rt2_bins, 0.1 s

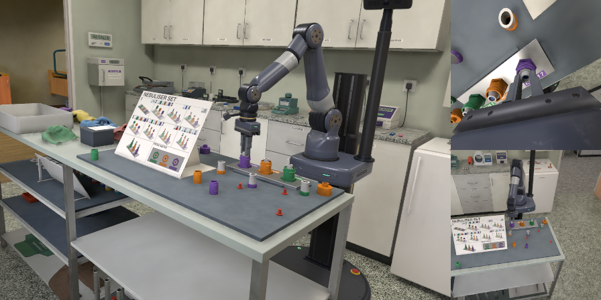R 439 -140 89, 0 0 -100, -33 -94 0, 19. Base. Camera 1493 634 421, -75 -62 -25, -65 76 6

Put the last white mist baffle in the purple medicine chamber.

0 128 128 128 128 128 128 232 128 128 128
